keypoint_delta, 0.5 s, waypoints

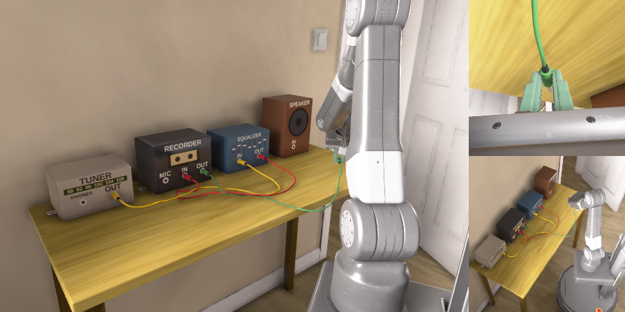R 362 395 1113, 11 84 53, -98 -1 22, 13. Camera 446, 0 33 94, 100 -1 0

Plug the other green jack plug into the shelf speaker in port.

R494500556415499509440500480
